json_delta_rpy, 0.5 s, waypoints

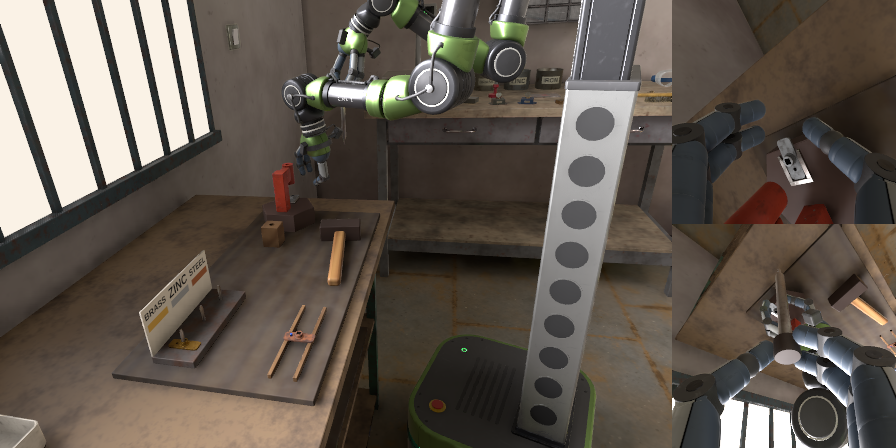R 469 41 1124, 13 37 -92, -92 39 2, 13, tips 0 -15 145, 12 16 146, -12 15 146. L 521 137 914, 40 -34 -85, -82 28 -50, 30, tips 0 24 145, 12 -23 147, -12 -23 146. Base. Camera -143 1094 1300, 48 -77 -42, -86 -51 -6

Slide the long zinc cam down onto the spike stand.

{"right": {"position": {"x": -0.7, "y": 0.0, "z": 0.2}, "grip": 0.01, "thumb": {"thumb_x": 0.0, "thumb_y": 11.1, "thumb_z": -4.3}, "index": {"index_x": 0.0, "index_y": -9.6, "index_z": -3.3}, "middle": {"middle_x": 0.0, "middle_y": -7.4, "middle_z": -2.8}}, "left": {"position": {"x": 44.1, "y": 7.5, "z": -20.1}, "rotation": {"roll": 17.2, "pitch": 12.1, "yaw": 35.1}, "grip": 0.23, "thumb": {"thumb_x": 0.0, "thumb_y": -0.1, "thumb_z": 0.2}, "index": {"index_x": 0.0, "index_y": -0.4, "index_z": 0.1}, "middle": {"middle_x": 0.0, "middle_y": 0.1, "middle_z": 0.1}}}
